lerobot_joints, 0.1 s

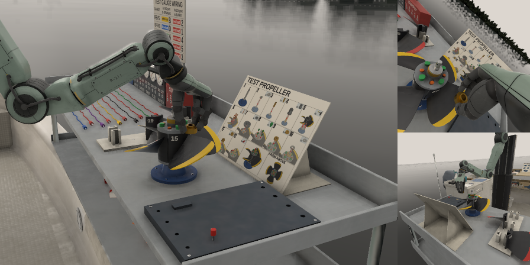R joints 22 20 98 22 -88 -33, 653 -132 1080, 0 -1 -100, 96 28 0, 30, tips 20 31 149, 31 79 150, 8 80 150, -14 52 67. Torso joints 832. Base. Camera 149 -1184 1466, 43 84 -33, 89 -45 1
{"j1.pos": 21.8, "j2.pos": 20.4, "j3.pos": 98.4, "j4.pos": 21.6, "j5.pos": -88.0, "j6.pos": -33.1, "grip.pos": 26, "thumb_x.pos": 19.7, "thumb_y.pos": 30.5, "thumb_z.pos": 148.5, "index_x.pos": 30.9, "index_y.pos": 78.8, "index_z.pos": 149.6, "middle_x.pos": 7.8, "middle_y.pos": 79.6, "middle_z.pos": 150.1, "ring_x.pos": -13.6, "ring_y.pos": 52.1, "ring_z.pos": 66.9, "t1.pos": 832.1, "forward.pos": 0.0, "left.pos": 0.0, "turn_left.pos": 0.0}

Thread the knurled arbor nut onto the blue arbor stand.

{"j1.pos": 17.9, "j2.pos": 21.7, "j3.pos": 102.4, "j4.pos": 22.6, "j5.pos": -93.8, "j6.pos": -32.0, "grip.pos": 13, "thumb_x.pos": 20.8, "thumb_y.pos": 47.3, "thumb_z.pos": 144.6, "index_x.pos": 30.0, "index_y.pos": 72.9, "index_z.pos": 148.3, "middle_x.pos": 7.4, "middle_y.pos": 70.0, "middle_z.pos": 146.9, "ring_x.pos": -13.5, "ring_y.pos": 51.4, "ring_z.pos": 67.3, "t1.pos": 832.2, "forward.pos": 0.0, "left.pos": 0.0, "turn_left.pos": 0.0}
